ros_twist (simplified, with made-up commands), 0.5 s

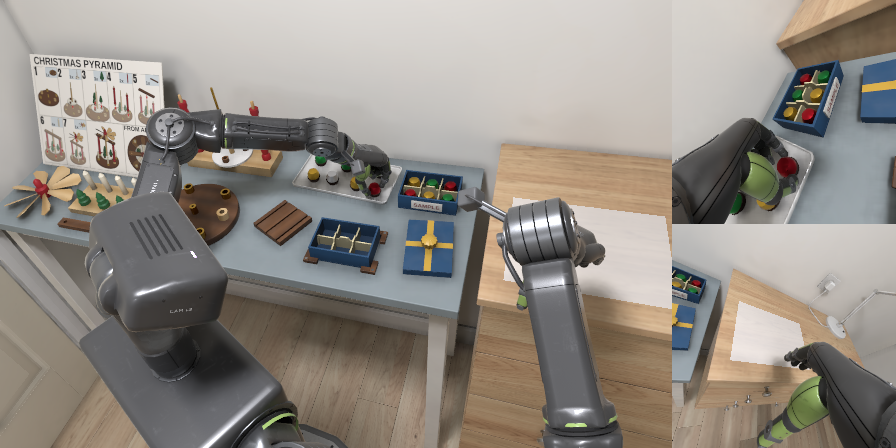R 475 -290 227, 0 0 -100, 100 0 0, 96, tips 15 -12 123, 21 106 124, 4 106 125, -13 107 122, -28 104 102. L 611 189 28, 2 0 -100, -98 21 -2, 14, tips 15 -26 124, 15 -67 125, 6 -43 72, -10 -40 64, -22 -39 58. Base. Camera -12 -449 848, 42 55 -72, 71 -69 -11

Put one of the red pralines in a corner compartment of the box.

right_twist: {linear: {x: 0.000, y: 0.000, z: 0.000}, angular: {x: 0.00, y: 0.00, z: 0.00}}
right_gripper: {position: 0.096}
right_thumb: {thumb_x: 0.000, thumb_y: 0.000, thumb_z: 0.000}
right_index: {index_x: 0.000, index_y: 0.000, index_z: 0.000}
right_middle: {middle_x: 0.000, middle_y: 0.000, middle_z: 0.000}
right_ring: {ring_x: 0.000, ring_y: 0.000, ring_z: 0.000}
right_little: {little_x: 0.000, little_y: 0.000, little_z: 0.000}
left_twist: {linear: {x: -0.011, y: -0.002, z: 0.092}, angular: {x: 0.00, y: 0.00, z: 0.09}}
left_gripper: {position: 0.000}
left_thumb: {thumb_x: 0.001, thumb_y: -0.003, thumb_z: 0.000}
left_index: {index_x: 0.001, index_y: 0.002, index_z: 0.000}
left_middle: {middle_x: 0.000, middle_y: 0.000, middle_z: -0.002}
left_ring: {ring_x: 0.000, ring_y: -0.001, ring_z: -0.003}
left_little: {little_x: 0.002, little_y: -0.002, little_z: -0.003}
cmd_vel: {linear: {x: 0.000, y: 0.000}, angular: {z: 0.000}}
